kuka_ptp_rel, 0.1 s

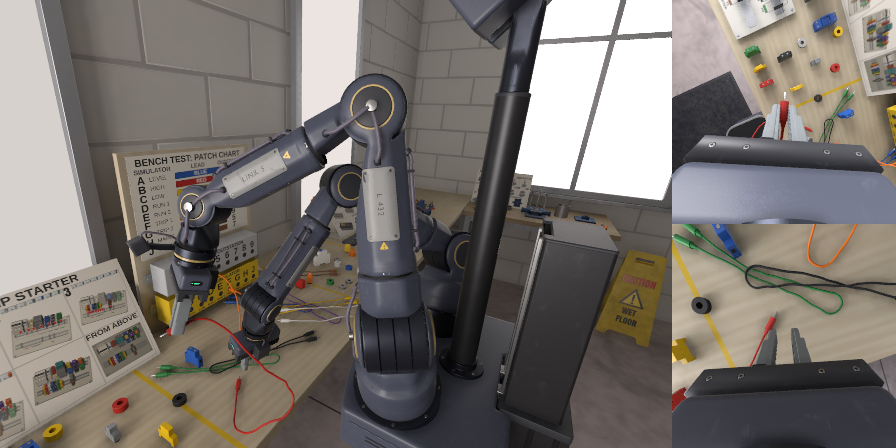R joints -49 74 -3 83 -48 40 104, 440 147 75, 32 -11 -94, -30 -95 0, 20. L joints -63 30 -86 110 -1 47 44, 414 337 311, 14 26 -96, 88 -47 0, 11. Torso joints 583. Base. Camera -71 631 679, 47 -82 -32, -86 -51 4

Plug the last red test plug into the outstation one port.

L: GRIP(0.4)
